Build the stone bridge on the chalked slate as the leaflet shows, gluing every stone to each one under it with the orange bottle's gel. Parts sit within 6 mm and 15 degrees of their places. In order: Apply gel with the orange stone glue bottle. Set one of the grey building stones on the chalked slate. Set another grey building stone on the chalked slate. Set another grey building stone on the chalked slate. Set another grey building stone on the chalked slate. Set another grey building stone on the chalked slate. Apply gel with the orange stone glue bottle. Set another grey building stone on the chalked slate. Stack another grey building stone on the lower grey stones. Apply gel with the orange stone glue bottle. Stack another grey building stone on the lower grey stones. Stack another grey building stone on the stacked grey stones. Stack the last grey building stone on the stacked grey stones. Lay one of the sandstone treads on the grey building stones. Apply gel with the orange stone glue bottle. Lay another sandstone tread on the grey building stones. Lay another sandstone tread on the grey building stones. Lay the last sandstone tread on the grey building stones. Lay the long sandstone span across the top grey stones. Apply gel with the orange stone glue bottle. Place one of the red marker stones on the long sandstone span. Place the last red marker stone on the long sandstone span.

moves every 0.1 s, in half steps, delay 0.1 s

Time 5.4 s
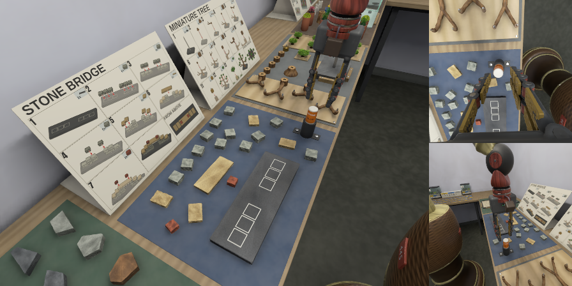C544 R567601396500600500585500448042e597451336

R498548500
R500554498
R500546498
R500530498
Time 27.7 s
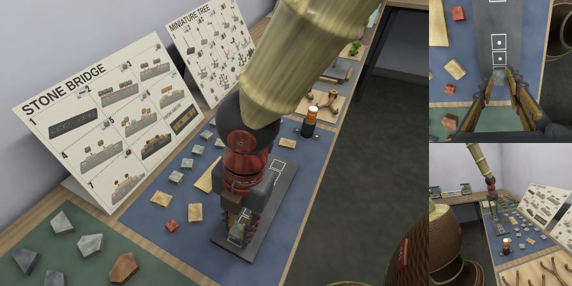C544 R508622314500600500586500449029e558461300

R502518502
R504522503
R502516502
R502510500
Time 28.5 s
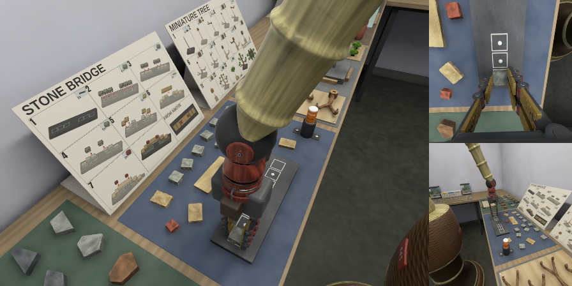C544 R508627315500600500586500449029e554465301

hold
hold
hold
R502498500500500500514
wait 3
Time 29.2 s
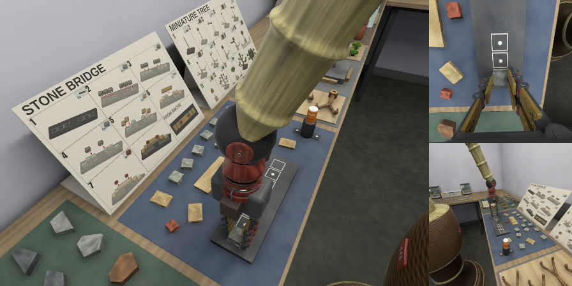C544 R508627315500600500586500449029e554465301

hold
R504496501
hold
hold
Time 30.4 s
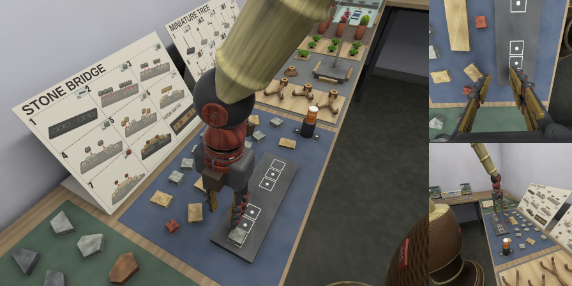C544 R499619325500600500586500449043e555463305

R431506581502498502500
R433504580502496502500
R436506578
R438508576
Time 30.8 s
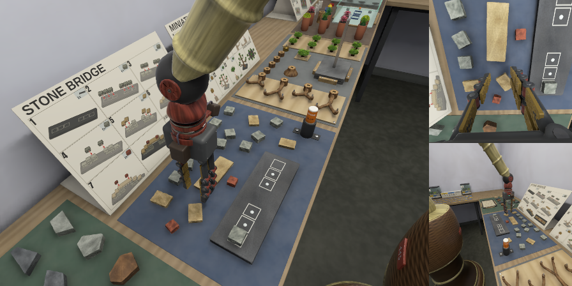C544 R482621344500600499587499451043e546475317

R446508566502498500500
R462508546
R479508525
hold
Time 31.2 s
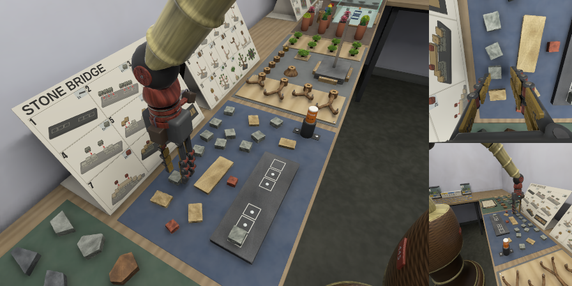C544 R472624356501600500588499452043e541483322

hold
hold
R502496500
R502504502
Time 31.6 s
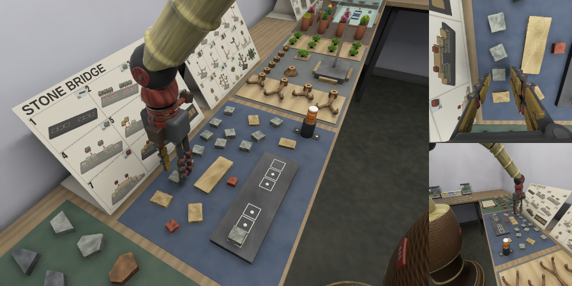C544 R472624357501600500588500452043e541483322

R501518506500500502500
R503528509
R503526507
R504516503
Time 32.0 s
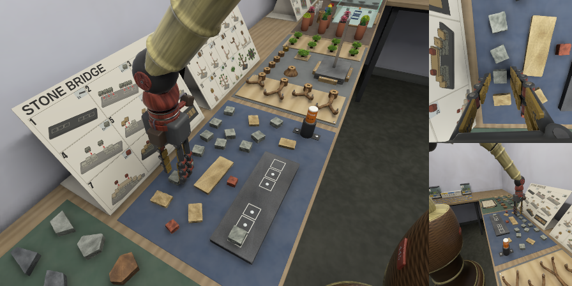C544 R471629358500600500588500452043e540487324

hold
hold
hold
hold
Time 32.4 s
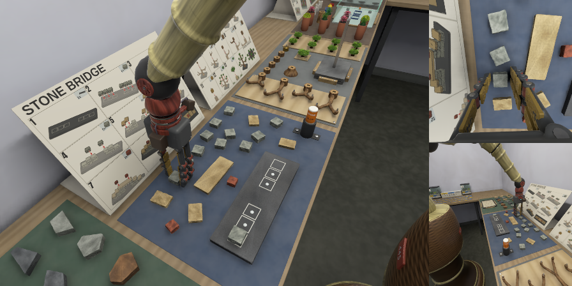C544 R471631358500600500588500452043e540487324

R502496500500500500480
hold
hold
hold
hold
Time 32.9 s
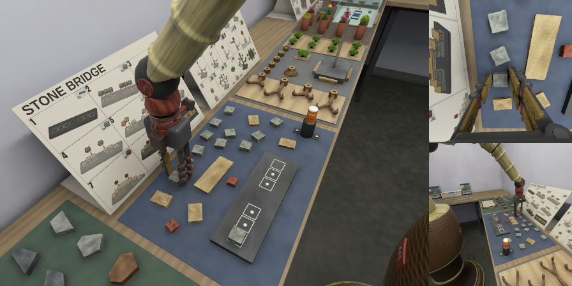C544 R471630358500600500588500452035e540487324

hold
hold
hold
R502490500
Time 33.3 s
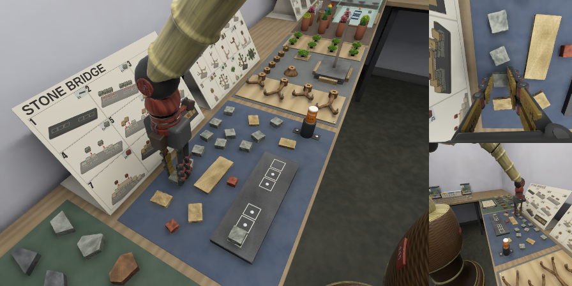C544 R471630358500600500588500452029e540487324

R502470500
R509448495
R525432482500502500500
R549438464
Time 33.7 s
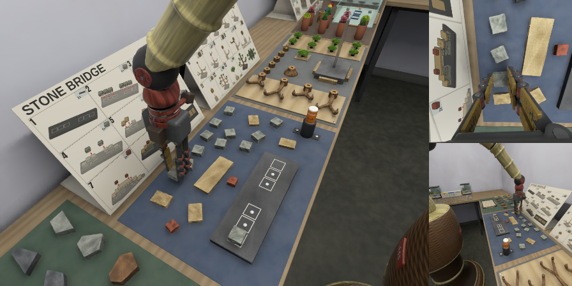C544 R473622357500600500588501452029e543480321

R568460445500502500500
R583488433
R587502430498502498500
R587502432498504498500
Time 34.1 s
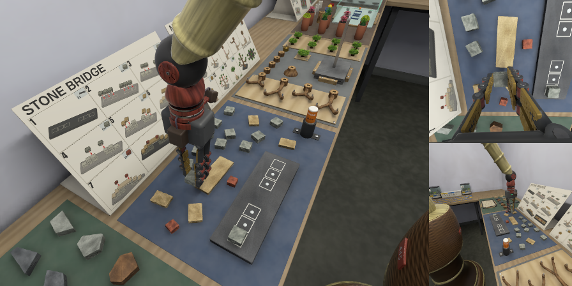C544 R487618345499600501587501451029e550470316

R587500432
R587500432
R584504436498502500500
R573508444
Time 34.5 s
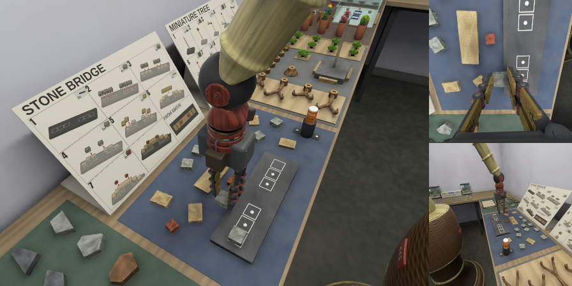C544 R504618331499600501586501449029e558462309

R549512462
R528512479
hold
hold
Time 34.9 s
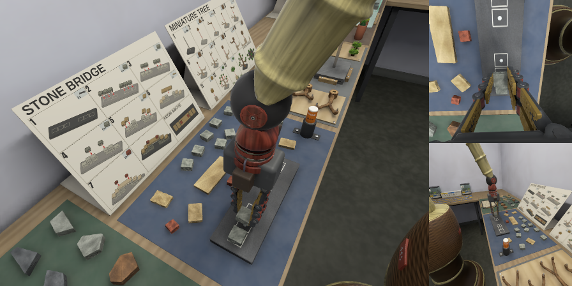C544 R513621323500600500586500449029e561460305

hold
hold
hold
R504510499
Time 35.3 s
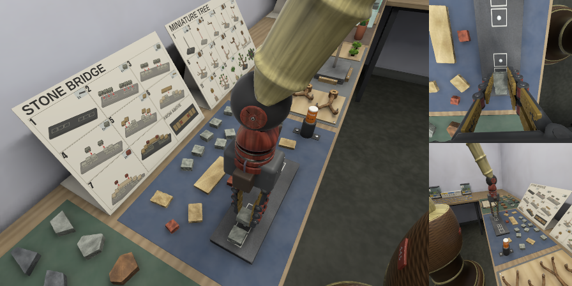C544 R513621323500600500586500449029e561460305

R502524498
R502528498
R502520500
R504514501
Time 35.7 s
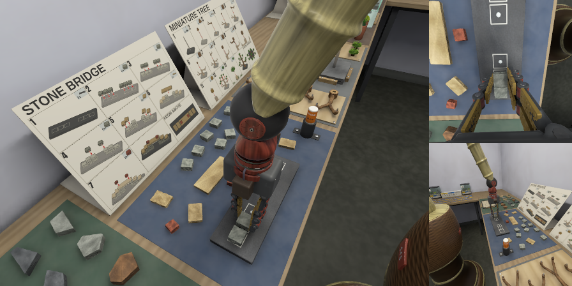C544 R513626323500600500586500449029e559463306

R504508501
hold
hold
R502498500
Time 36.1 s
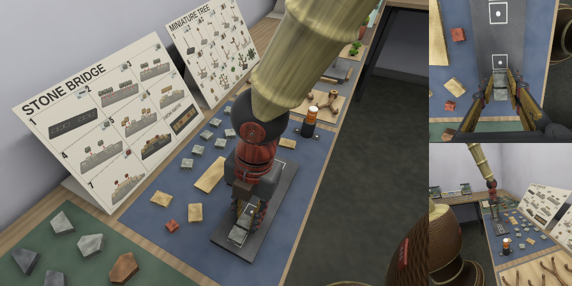C544 R513627323500600500586500449029e558464306

hold
hold
hold
R502496500
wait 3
R504496501500500500514
hold
hold
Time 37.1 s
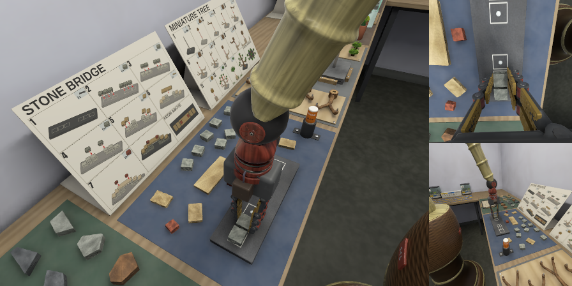C544 R513627323500600500586500449029e558464306

hold
hold
R502498500
R502494500
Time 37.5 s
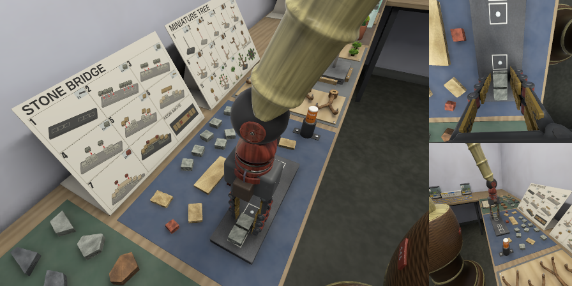C544 R513627323500600500586500449043e558464306

R502478500
R497462506500498500500
R478454531500490500500
R459460558500482500500
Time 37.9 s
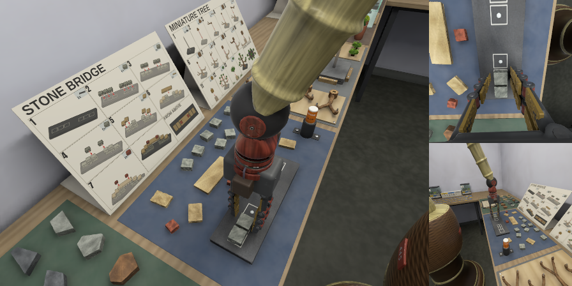C544 R512622324500600500586500450043e561461306

R442480579500478500500
R436500588500478500500
R434508590500478500500
R434506588502478500500
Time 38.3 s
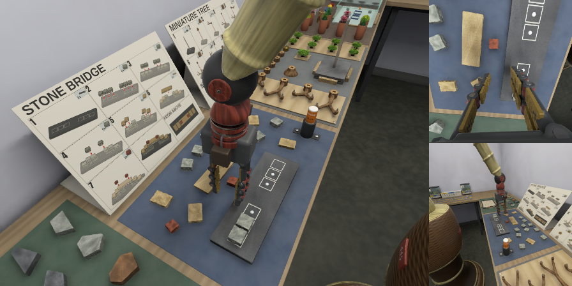C544 R500620341500600499593500464043e555467315

R434506588502478500500
R436506586502478502500
R437506584502478502500
R444508578502480502500
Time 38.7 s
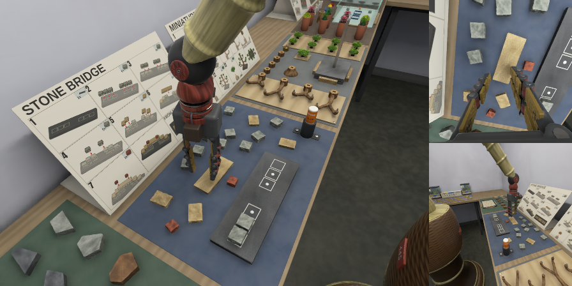C544 R487622357501600499597499477043e550474322

R460510556502486502500
R476510532502492502500
R492502513
R499498504502498500500
